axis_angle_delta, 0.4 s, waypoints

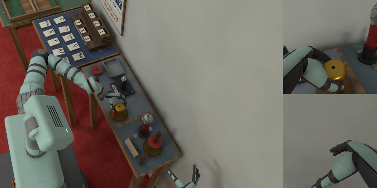R 542 -250 369, 20 93 -31, 98 -20 6, 81, tips 13 -10 103, 18 89 104, 3 90 105. L 473 215 69, 16 -62 -77, -97 -25 0, 52, tips 13 -6 105, 18 -70 106, 4 -72 105. Base. Camera 167 -432 1416, 28 44 -85, 92 -36 12

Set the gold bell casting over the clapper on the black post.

right position: 0.0 0.0 0.0
left position: 0.2 0.1 0.9; gripper: 3.5; thumb: 0.3 -3.8 -1.0; index: -0.1 2.1 -0.4; middle: 0.0 1.4 -0.3
